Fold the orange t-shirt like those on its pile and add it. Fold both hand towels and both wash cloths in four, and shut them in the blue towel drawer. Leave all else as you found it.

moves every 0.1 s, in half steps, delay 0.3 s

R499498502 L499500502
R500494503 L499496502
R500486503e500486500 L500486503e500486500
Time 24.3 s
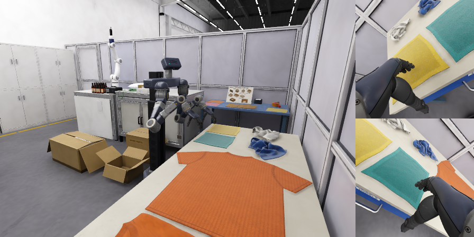C515 R534609613500600500589500455096t515488623i521606624m504606625r487607622l472604602e452606604 L572618679500600500410500545096t515512623i521394624m504394625r487393622l472396602e504622720

R499474502e499474502 L500472503e502472501
R497460503e500462500 L499460504e500462500
R499450504e505456494 L497452503e501456493
R500448503e507452492 L499448502e501454490
R499454502e503456497 L500454503e501456496
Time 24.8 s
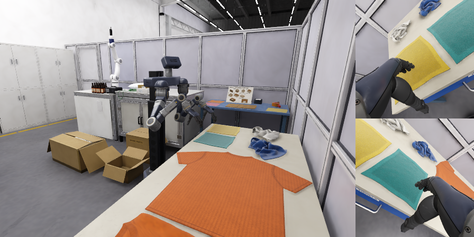C515 R533604613500600501589500455096t515488623i521606624m504606625r487607622l472604602e452601604 L572613679500600500410500545096t515512623i521394624m504394625r487393622l472396602e504617719

R499456502e501458498 L500456503e500458497
R499458504e499460502 L500460503e500460500
R499456504e500458500 L499458502e500458500
R499456502e500458500 L499458502e500458500
R499458502e500460500 L497458503e500460500
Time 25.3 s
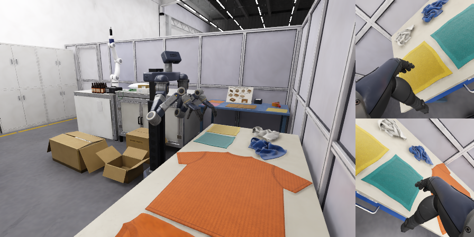C515 R533591613500600500589500455096t515488623i521606624m504606625r487607622l472604602e453588603 L572600679500600500410500545096t515512623i521394624m504394625r487393622l472396602e504605718

R500462503e499462502 L499460504e502462501
R500460503e499462502 L500460503e500460500
R500458503e500460500 L500460503e500458500
R497458503e500458500 L499458502e500458500
R497462503e497462503 L499462502e499460504
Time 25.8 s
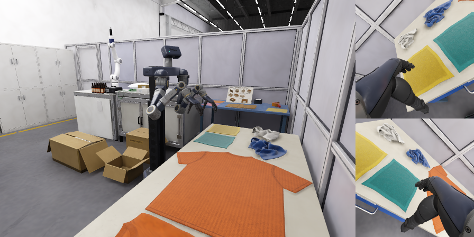C515 R534580613500600500589500455096t515488623i521606624m504606625r487607622l472604602e453577603 L572589679500600500410500545096t515512623i521394624m504394625r487393622l472396602e504593718

R500472503e492468509 L500472503e498466511
R500486503e495484506 L499486504e499482510
hold
hold
hold
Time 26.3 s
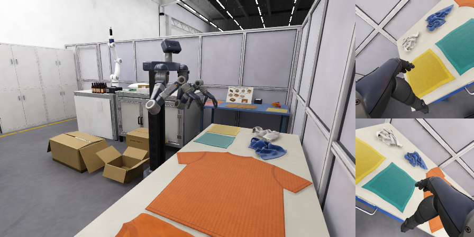C515 R534572613500600500589500455096t515488623i521606624m504606625r487607622l472604602e452568604 L572581679500600500410500544096t515512623i521394624m504394625r487393622l472396602e504584720

L499498502
hold
B500498500
B500495500
B500490500
B501484500
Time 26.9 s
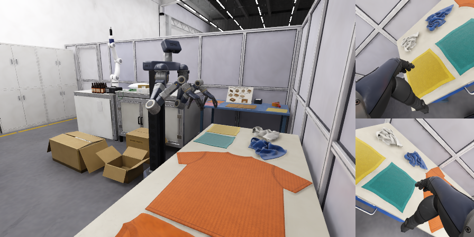C515 R534572613500600500589500455096t515488623i521606624m504606625r487607622l472604602e452569604 L572581679500600500410500545096t515512623i521394624m504394625r487393622l472396602e504585719

B501479500
B501475500
B501470500
B501465500
B502461500
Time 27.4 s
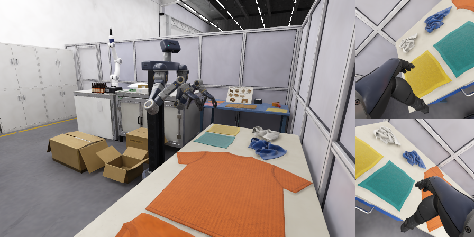C515 R530572606500600500589500455096t515488623i521606624m504606625r487607622l472604602e448569596 L569581672500600500410500545096t515512623i521394624m504394625r487393622l472396602e500585711

B502458500
B502454500
B502450500
B502447500
B502444500
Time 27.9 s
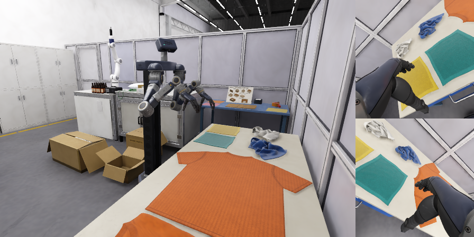C515 R522572586500600500589500455096t515488623i521606624m504606625r487607622l472604602e439569576 L560581653500600500410500545096t515512623i521394624m504394625r487393622l472396602e491585691

B502441500
B502439500
B502437500
B502436500
B503434500
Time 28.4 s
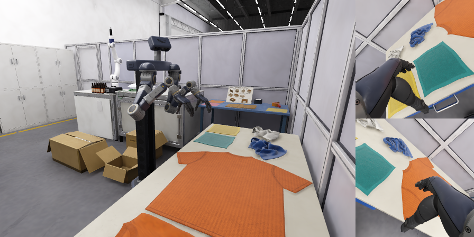C515 R509572559500600500589500455096t515488623i521606624m504606625r487607622l472604602e426569547 L548581625500600500410500545096t515512623i521394624m504394625r487393622l472396602e478585662

B503433500
B503433500
B502434500
B502434500
B502434500
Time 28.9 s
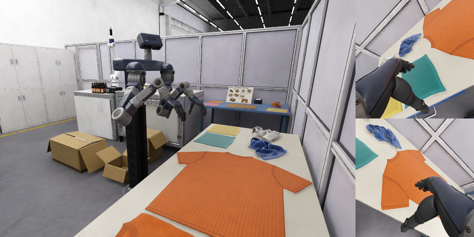C515 R494572526500600500589500455096t515488623i521606624m504606625r487607622l472604602e411569514 L533581592500600500410500545096t515512623i521394624m504394625r487393622l472396602e463585629

B503435500
B503436500
B503438500
B502440500
B502443500
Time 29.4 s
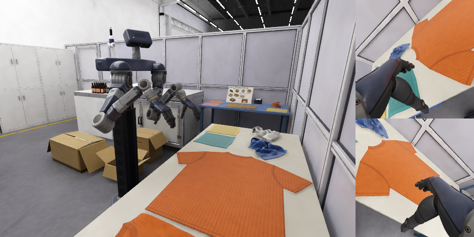C515 R479572493500600500589500455096t515488623i521606624m504606625r487607622l472604602e396569481 L518581559500600500410500545096t515512623i521394624m504394625r487393622l472396602e448585597

B502446500
B502449500
B501452500
B501456500
B502460500
